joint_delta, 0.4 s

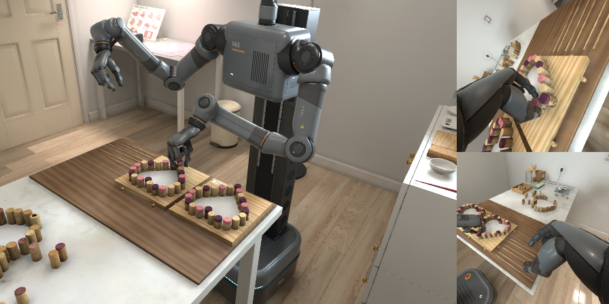R joints 7 40 33 115 82 -111 7, 439 -391 252, -26 43 -87, 94 34 -11, 21, tips 17 21 124, 26 73 125, 6 44 75, -13 40 67. L joints 19 19 -67 115 -16 -91 50, 428 -29 62, 13 23 -96, -95 31 -5, 11, tips 17 -27 123, 25 -63 125, 6 -45 63, -14 -43 56. Torso joints 630. Base. Camera 1107 771 675, -67 -58 -47, -68 74 6

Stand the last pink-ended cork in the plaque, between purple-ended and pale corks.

R500500499501500500501501t500500500i500500500m500500500r500500499 L509520530562527459469509t500508500i501491500m500502507r500503506 B500500500
